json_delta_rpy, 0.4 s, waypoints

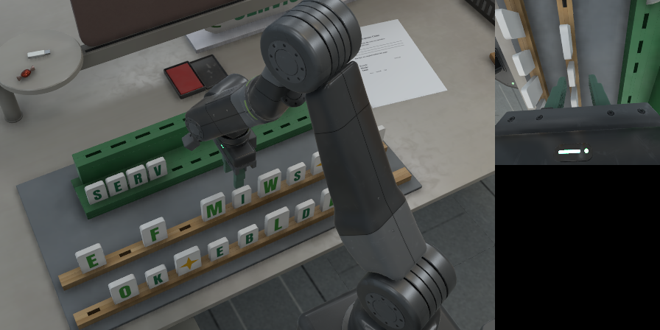R 492 98 124, 0 1 -100, 100 2 0, 36. Base. Camera -279 451 1223, 56 -28 -78, -45 -89 0

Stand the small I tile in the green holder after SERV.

{"arm": {"position": {"x": -12.8, "y": -11.1, "z": -9.0}, "rotation": {"roll": -0.2, "pitch": 0.2, "yaw": 0.1}}, "base": {"forward": 0.0, "left": 0.1, "turn_left": 0.0}}
